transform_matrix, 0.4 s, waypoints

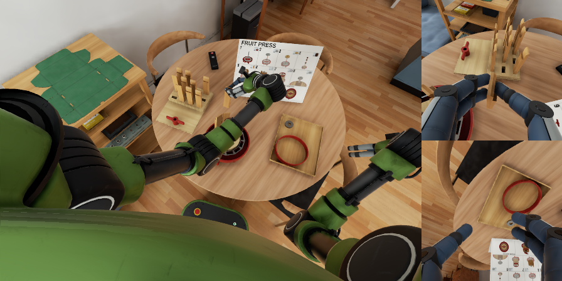R 491 -440 1000, 30 12 -95, -38 93 0, 55, tips 0 -36 145, 12 36 147, -12 35 147. L 654 96 972, 4 76 -65, 100 -7 -2, 3, tips 0 10 144, 12 -9 147, -12 -11 146. Base. Camera 93 16 1619, 41 12 -91, 29 -96 0
right matrix: -0.877 -0.377 0.299 0.491 -0.356 0.926 0.124 -0.440 -0.324 0.002 -0.946 1.000; gripper: 0.055; thumb: 0.000 -0.036 0.145; index: 0.012 0.036 0.147; middle: -0.012 0.035 0.147
left matrix: 0.064 0.997 0.043 0.654 0.650 -0.075 0.756 0.096 0.757 -0.020 -0.653 0.972; gripper: 0.003; thumb: 0.000 0.010 0.144; index: 0.012 -0.009 0.147; middle: -0.012 -0.011 0.146
base: 0.000 0.000 0.000

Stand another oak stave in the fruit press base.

right matrix: -0.876 -0.377 0.300 0.491 -0.356 0.926 0.124 -0.440 -0.324 0.002 -0.946 1.000; thumb: 0.000 -0.037 0.145
left matrix: 0.059 0.998 0.009 0.589 0.652 -0.045 0.757 0.039 0.756 -0.039 -0.654 0.961; gripper: 0.000; thumb: 0.000 0.000 0.140; index: 0.012 0.001 0.142; middle: -0.012 -0.001 0.142
